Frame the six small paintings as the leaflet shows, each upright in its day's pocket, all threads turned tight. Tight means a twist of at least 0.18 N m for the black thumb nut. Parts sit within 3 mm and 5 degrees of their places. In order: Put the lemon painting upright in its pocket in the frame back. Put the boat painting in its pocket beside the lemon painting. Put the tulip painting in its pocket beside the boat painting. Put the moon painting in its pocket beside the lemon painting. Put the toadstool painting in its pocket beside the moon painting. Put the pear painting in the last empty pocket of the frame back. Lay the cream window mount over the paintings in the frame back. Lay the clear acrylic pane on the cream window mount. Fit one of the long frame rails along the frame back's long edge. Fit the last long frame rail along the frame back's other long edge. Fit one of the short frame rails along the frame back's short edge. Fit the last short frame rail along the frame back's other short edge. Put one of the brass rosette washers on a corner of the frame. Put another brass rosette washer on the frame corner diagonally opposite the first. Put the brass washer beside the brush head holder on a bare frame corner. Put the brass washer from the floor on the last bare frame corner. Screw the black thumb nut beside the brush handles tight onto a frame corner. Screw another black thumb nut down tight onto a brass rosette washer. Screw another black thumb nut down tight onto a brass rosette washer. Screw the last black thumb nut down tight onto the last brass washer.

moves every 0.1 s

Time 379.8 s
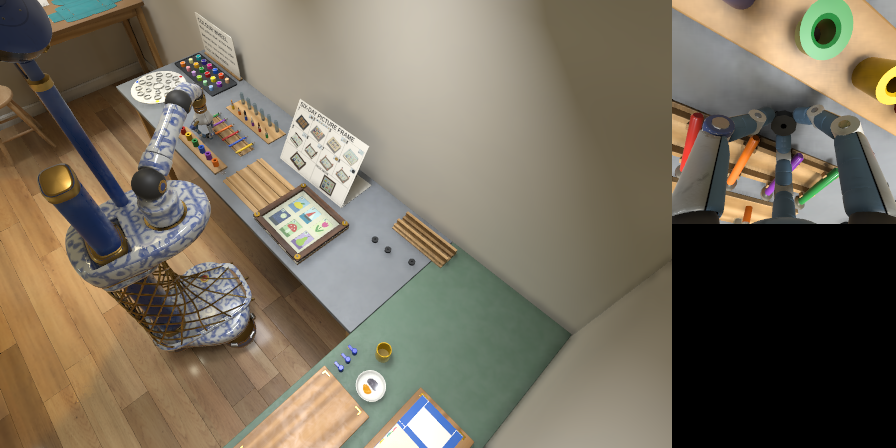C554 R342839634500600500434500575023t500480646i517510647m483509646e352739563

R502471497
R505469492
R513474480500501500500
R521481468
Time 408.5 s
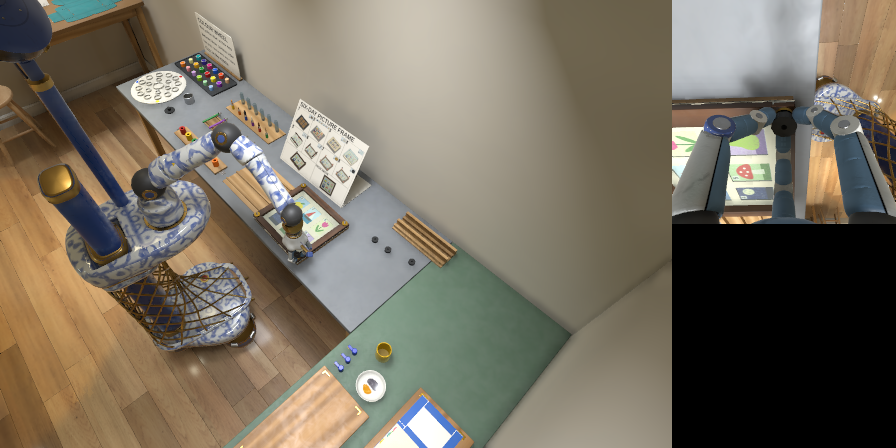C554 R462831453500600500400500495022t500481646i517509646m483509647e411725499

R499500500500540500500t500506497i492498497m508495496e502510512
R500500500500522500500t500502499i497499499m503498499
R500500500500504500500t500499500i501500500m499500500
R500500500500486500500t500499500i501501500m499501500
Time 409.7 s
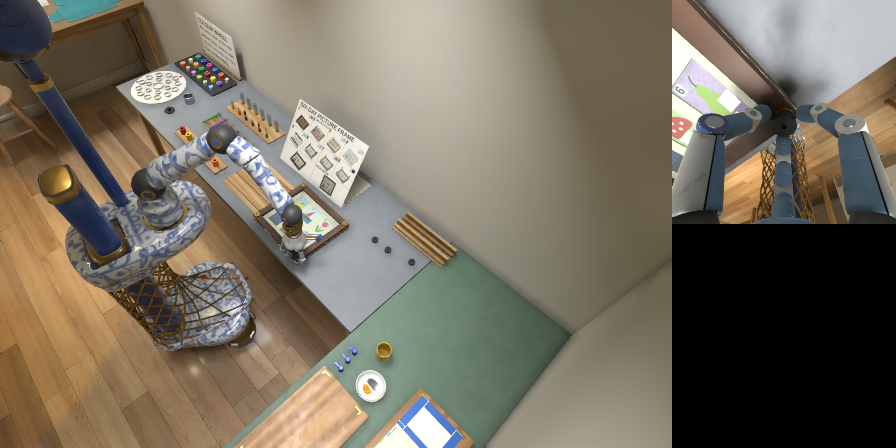C554 R462831453500600500459500409032t500476647i521512647m478512647e409720491

R500500500501440500500
R500499500501440500500
R500499500501439499500
R500500500501439499500
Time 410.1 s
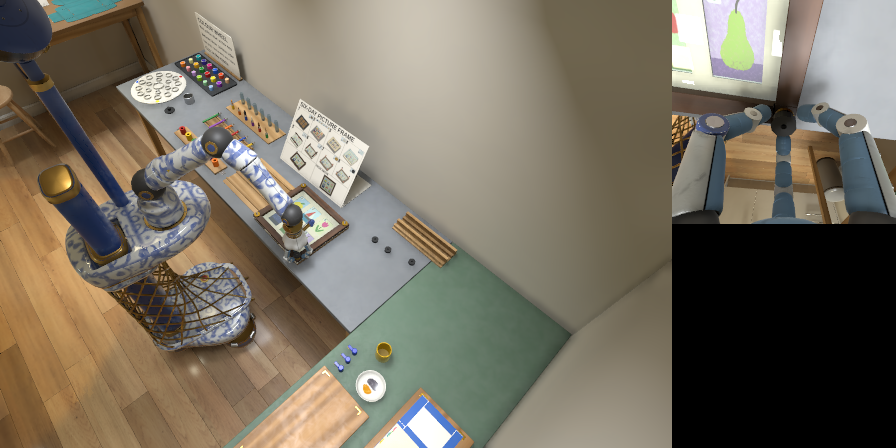C554 R462831453500600500534500406033t500476647i521512647m478512647e407716483

R500500500500440500500
R500499500500440500500
R499499500500439500500
R499499500501439500500
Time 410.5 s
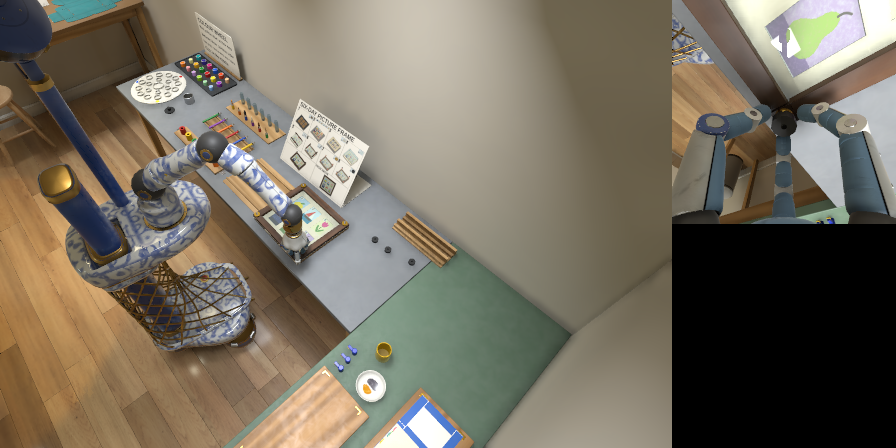C554 R462831453500600500594500466033t500476647i521512647m478512647e405714476

R500500500501440500500
R501500500501440499500
R500500500500439499500
R499500500500439499500
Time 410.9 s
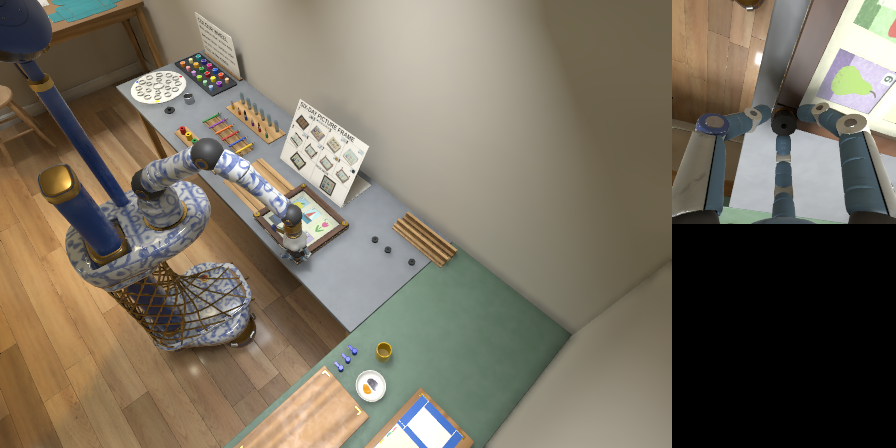C554 R462831453500600500586500551033t500476647i521512647m478512647e403714467

R500500500500440500500
R500500500500440500500
R500500500500439500500
R500499500501439500500
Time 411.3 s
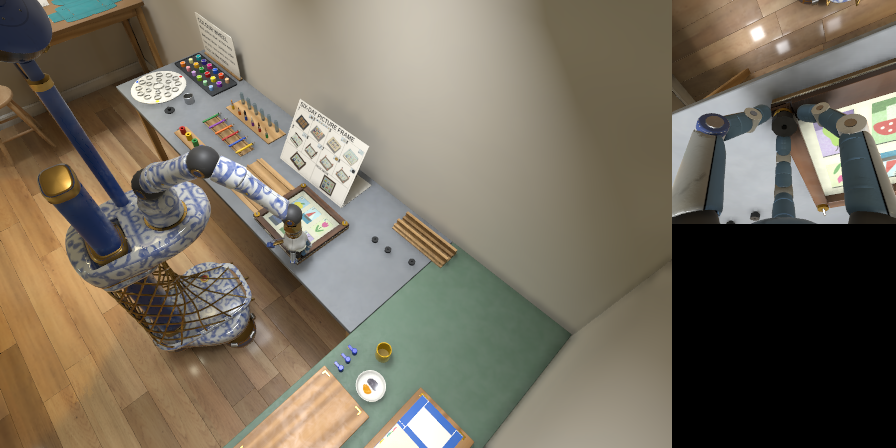C554 R462831453500600500504500600033t500476647i521512647m478512647e401714460

R500499500501442500500t500503500i498499500m504499500
R500500500500450499500t500508500i493496500m506498500
R500500500500460499500i491495500m506497500
R500500500500477500500i496497500m505497500
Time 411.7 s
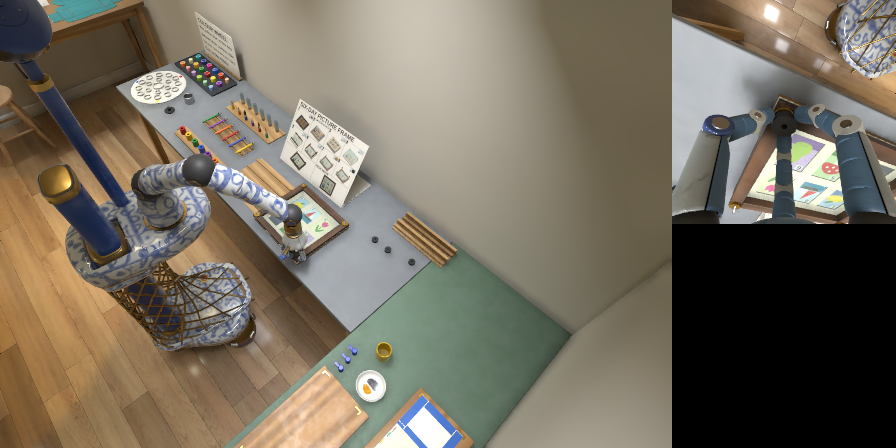C554 R462831453500600500436500577024t500481647i517510647m482510647e400716453

Rt500502499i498499499m504498498
Rt500505497i495496496m509496495
Rt500508496i491493494m513494493
R499500500500502500500t500509496i489492494
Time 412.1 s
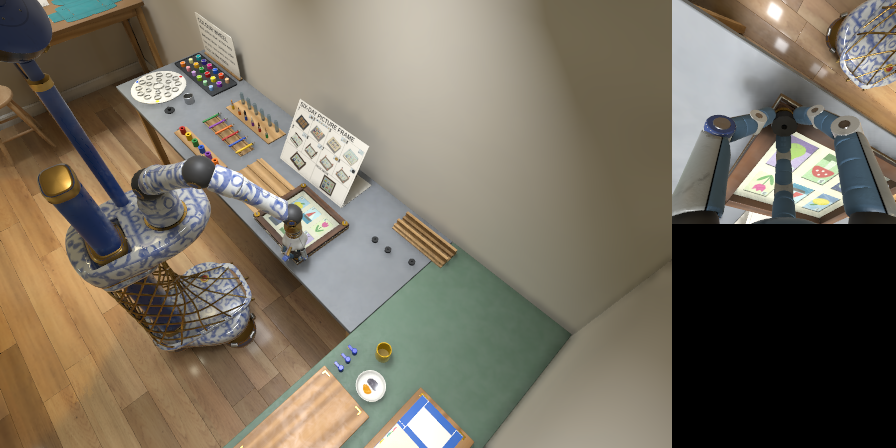C554 R462831453500600500431500573022t500481647i517510646m483509647e400716452

R499500500500513500500t500515492i482489489m521489488
R499500500500527500500t500521488i475485483m527486482
R500500500500541500500t500524486i471484480m530483478
R499500500500550500500t500526484i468483476m533482475
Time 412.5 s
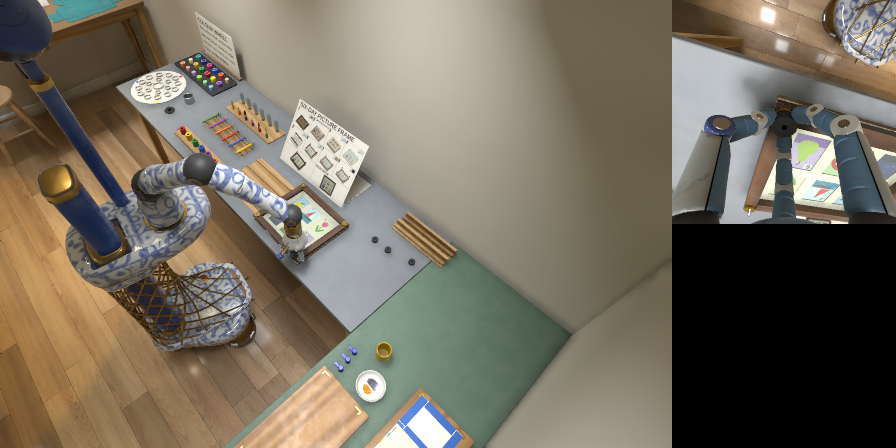C554 R462831453500600500452500588020t500482646i517508646m484510646e400715455

R499499501500555501500t500528483i465482473m535480472
R499499501500556501500
R500499501500555501500
R500499501500555500500i465483473
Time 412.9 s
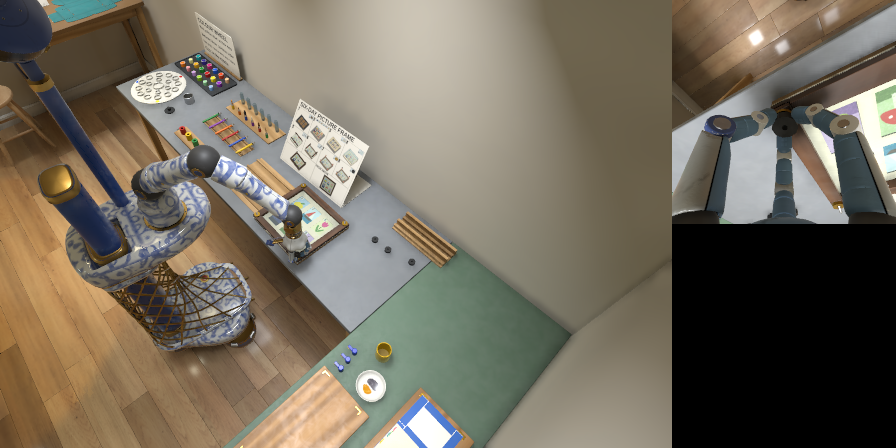C554 R462831453500600500528500596020t500483645i517508646m484509646e402714462

R500499501500555500500
R500499501499556501500
R500499501500555501500
R500499500500555500500
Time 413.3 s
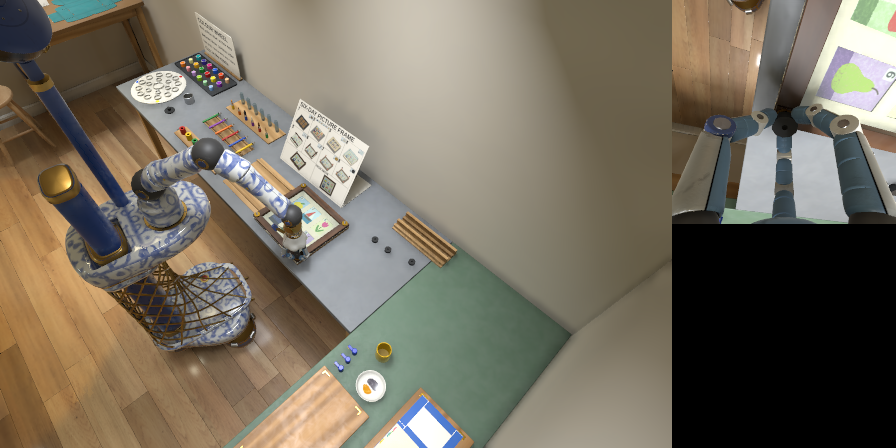C554 R461831453500600500593500538020t500483645i517508646m484509646e404714469

R500499500500555500500
R500499500500556501500
R501500500500555501500
R501499500499555501500
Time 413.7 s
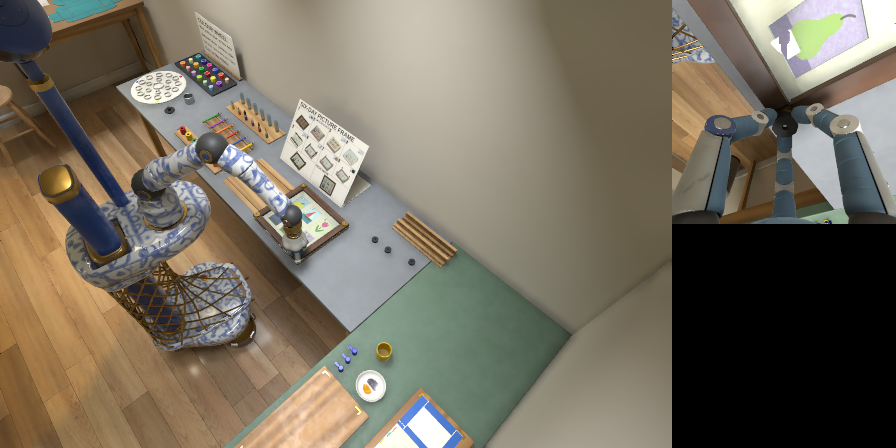C554 R461831453500600501591500460020t500483645i517508646m485510646e406715476

R501499500499555500500i464484473m534479473
R501500500499554500500
R500499500500546500500
R500499499500538500500
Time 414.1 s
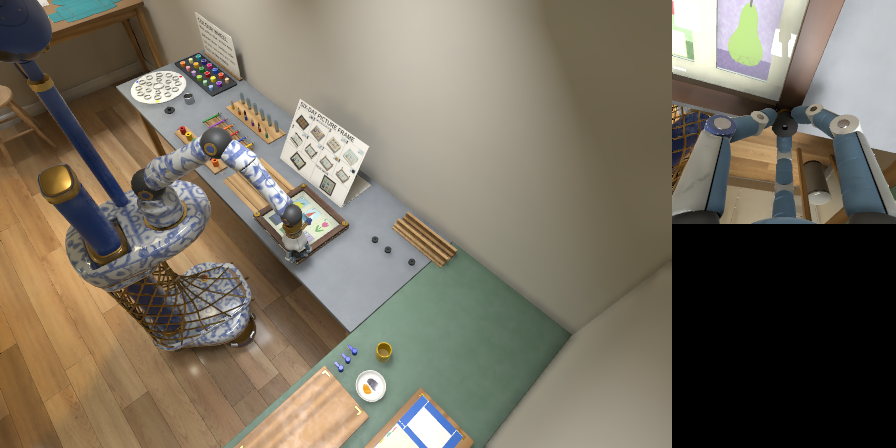C554 R461831453500600500546500411020t500483645i517508646m484510646e407716483

R500499499500534500500e503505513
R500499499500533500500i463485472m534479472
R500500499500532500500
R500499499500532501500
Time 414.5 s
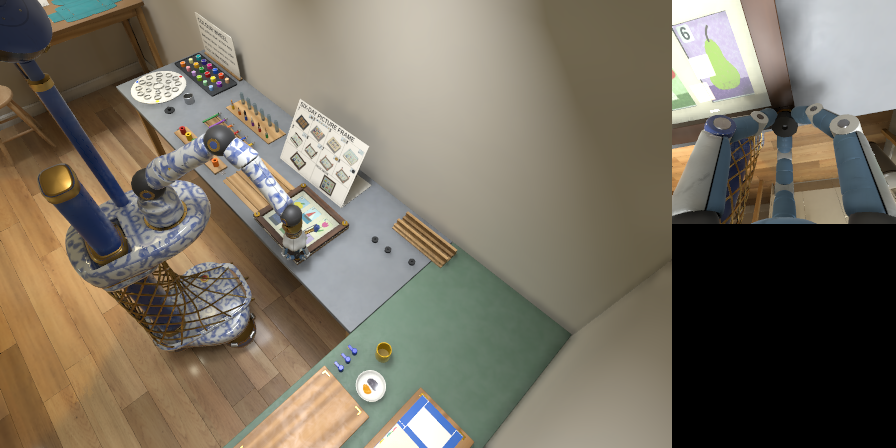C554 R462831453501600500493500400020t500483645i517508646m485510646e408718488

R500499499500532501500
R500500499499532500500
R500499499499533500500
R500499499500532500500t500527483i462487472m532477472
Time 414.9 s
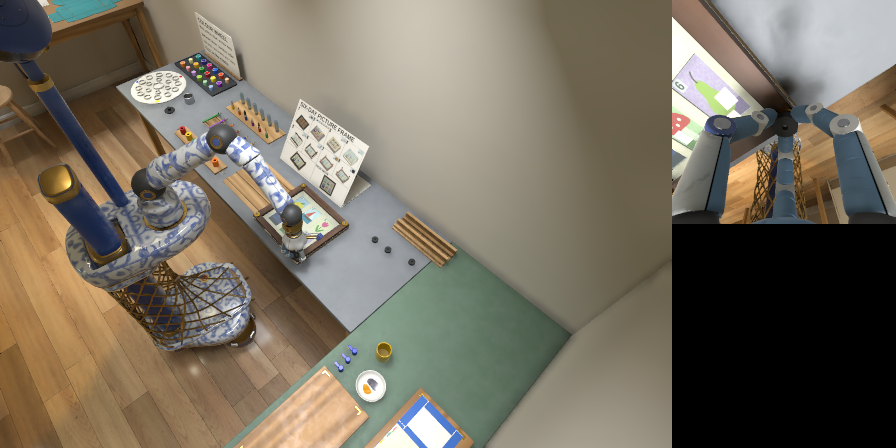C554 R462831454500600500448500414020t500483645i518507646m486511646e409721492

R500499498500524500500
R499499498500516500500
R499499498500512500500i461489472m531475472
R500500500500500500500
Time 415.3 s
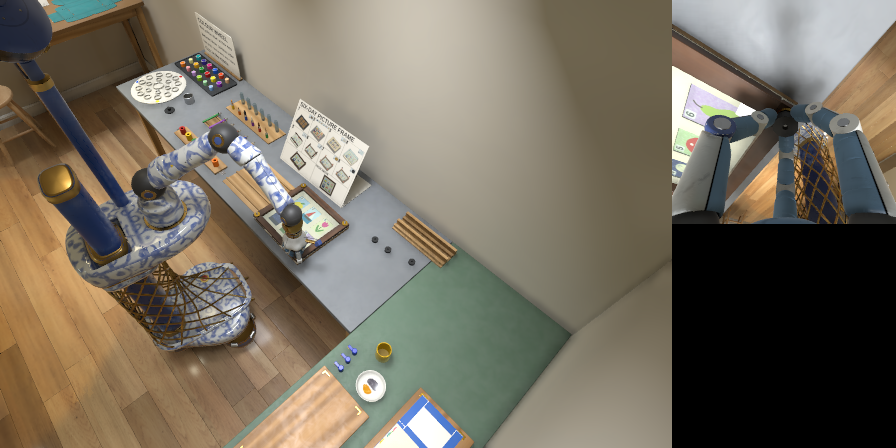C554 R462831454500600500427501431020t500483645i518506646m486511646e410722494

hold
Ri460490472m531474473
hold
hold
Rt501525484i462488472m532477473
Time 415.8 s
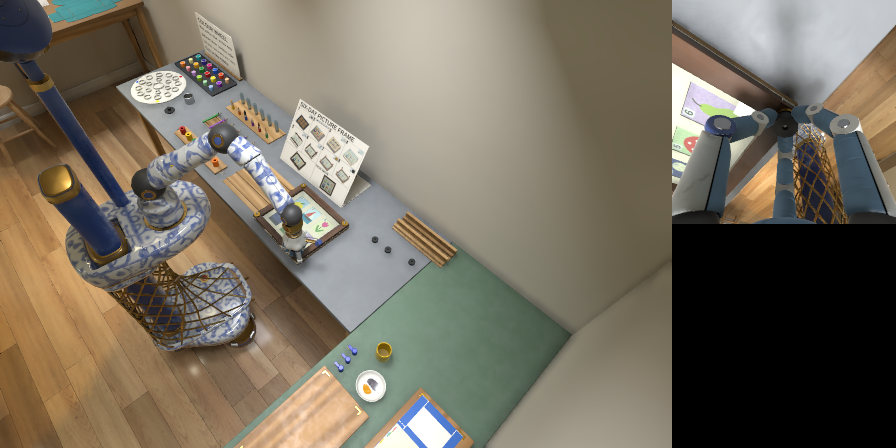C554 R462831453500600500431500428020t500483645i517508646m485511646e410721494

R499500499500499500500t500513494i481493490m516487490
R500500499500498500500t500499500i499500500m501500500
R500500500500497500500i500501500m499500500
R500500500500497500500t500499500i501501500m499501500
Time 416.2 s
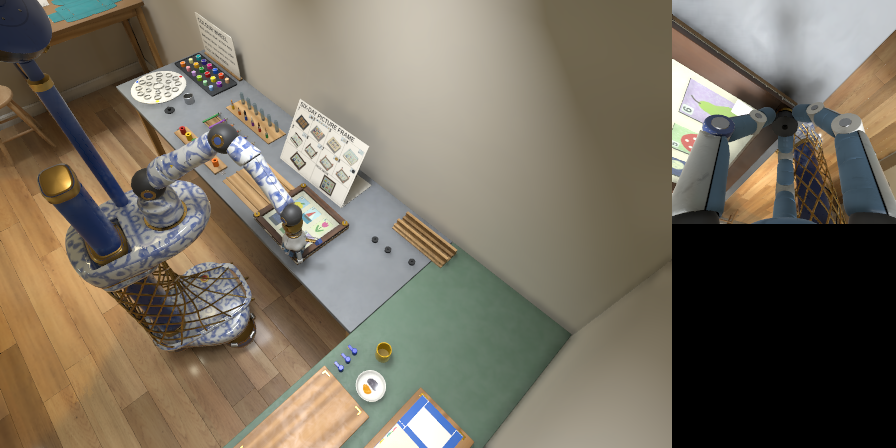C554 R462831453500600500433500425024t500481646i519508646m483512647e410721494

R500500500500497500500t500499500i501501500m499500500
R500500500500496500500t500497500i502502500m498501500
R500500500500496500500t500493500i505505500m493503500
R500500500500496500500t500493500m493502500
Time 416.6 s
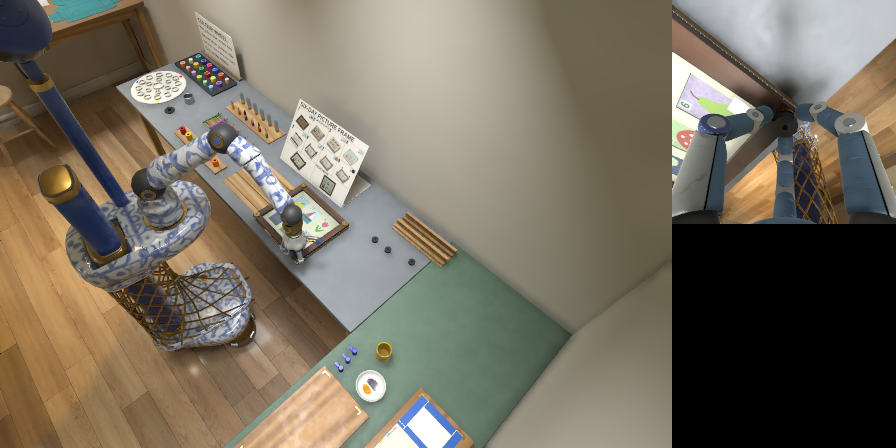C554 R462831453500600500437500422029t500478646i521510646m481513647e409721493

Ri503504500m495501500
hold
hold
hold
R500491500
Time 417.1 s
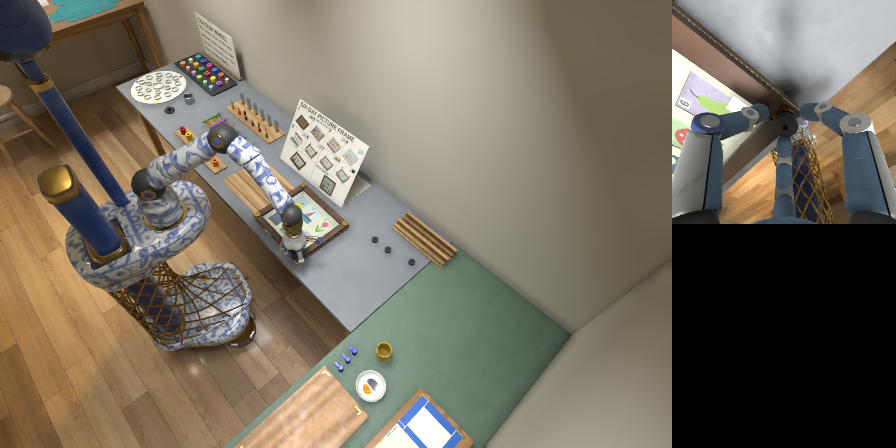C554 R462831453500600500439500421039t500473646i524514646m476514647e409721493

R500482500
R500474500
R500472500
R500476499
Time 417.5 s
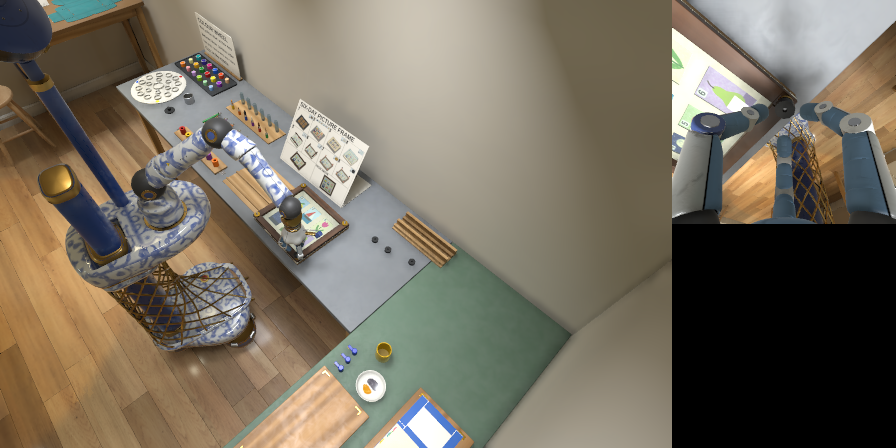C554 R462820453501600500439500421039t500473646i524514646m476514647e406716494

R500484500
R500491500
R500497500
hold
hold
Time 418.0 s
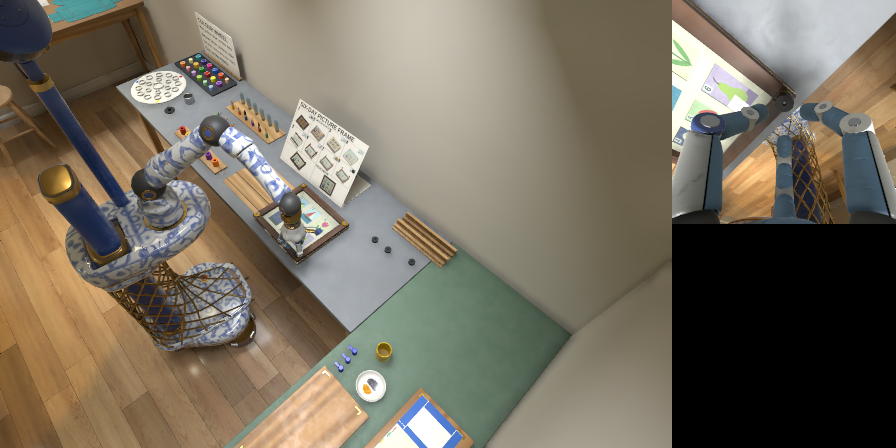C554 R462817453500600500439500421039t500473646i524514646m476514647e405714494

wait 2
B501496500
B503489500
B504481500
B506474501
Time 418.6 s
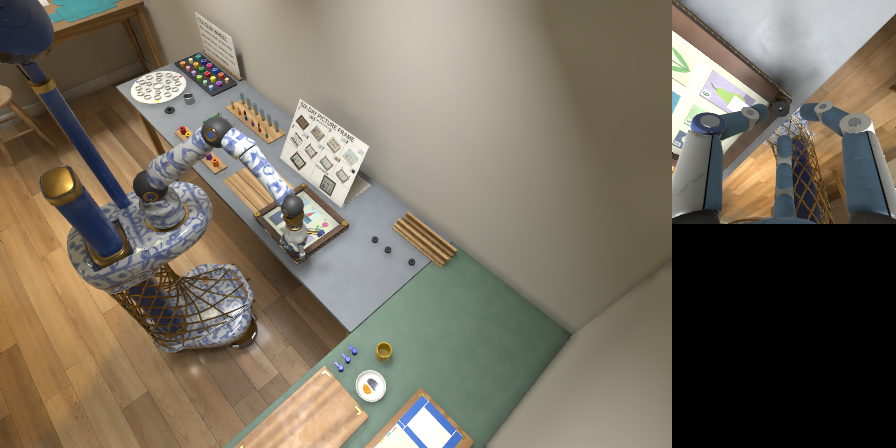C554 R464817452500600500439500421039t500473646i524514646m476514647e408714492

B508467501
B510460501
B511453500
B512448500
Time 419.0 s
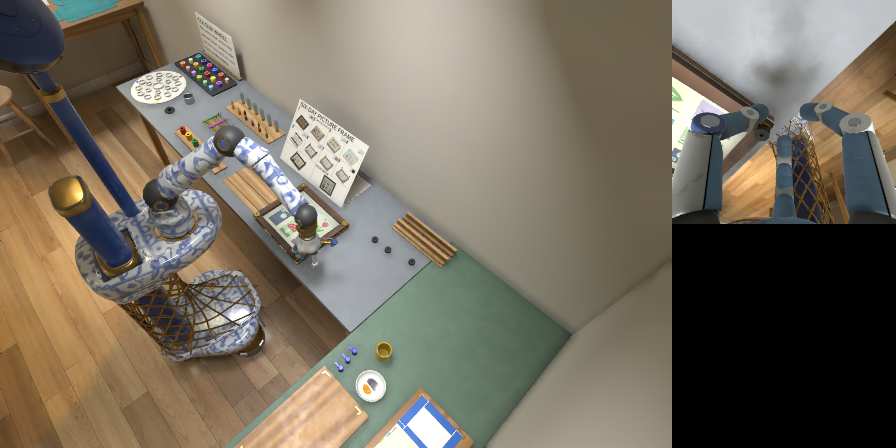C554 R477817440500600500439500421039t500473646i524514646m476514647e420714481

B513443501
B515440501
B516437501
B516434501
